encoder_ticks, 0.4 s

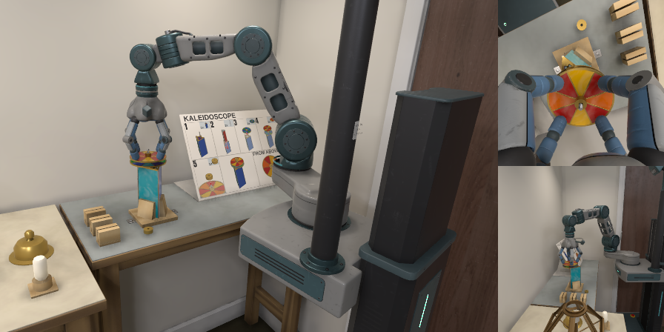R joints 24 -64 22 85 0 73 26, 530 200 198, 0 0 -100, 97 24 0, 72, tips 0 -46 157, 45 0 157, 0 45 157, -46 0 157. Torso joints 547. Base. Camera -386 740 518, 65 -69 -32, -71 -70 7
2326,1315,2299,3014,2045,2878,2346,72,0,-46,157,45,0,157,0,45,157,-46,0,157,547,0,0,2048

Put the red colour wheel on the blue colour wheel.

2326,1315,2299,3014,2044,2878,2346,90,0,-54,158,54,0,158,0,56,158,-55,0,158,547,0,0,2048
